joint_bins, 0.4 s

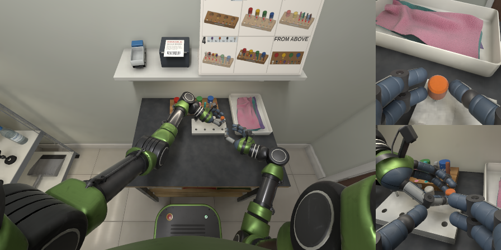R joints 29 -16 117 77 -92 23, 501 -215 125, 89 32 -31, 34 -94 0, 22, tips 0 -21 146, 12 19 147, -12 19 147. L joints -21 38 45 65 -96 11, 614 -192 60, 21 -82 -53, -97 -25 0, 22, tips 0 20 146, 12 -20 147, -12 -19 147. Torso joints 595. Base. Head 0 57. Camera 103 -1 787, 54 0 -84, 0 -100 0

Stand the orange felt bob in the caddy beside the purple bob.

128 128 128 128 128 128 46 128 128 128 128 128 128 128 128 128 128 128 128 128 128 128 4 128 127 128 128 132 128 128 130 128 128 128 128 128 128 128
